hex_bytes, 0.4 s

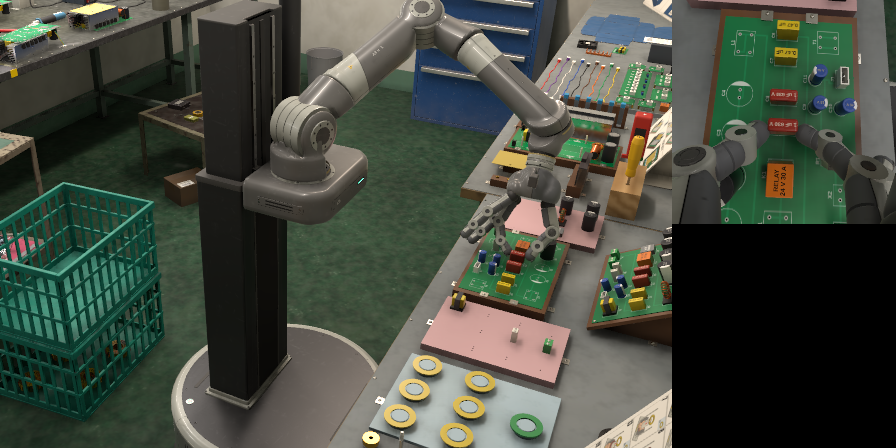R 421 827 1385, -22 84 -49, -91 0 41, 26, tips 0 -27 177, 30 114 165, 0 22 178, -30 107 171. Base. Camera 881, 2 49 87, 100 -3 0

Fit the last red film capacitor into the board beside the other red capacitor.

7E380782F800800800ED4800800800800800800800800800800800800800800800
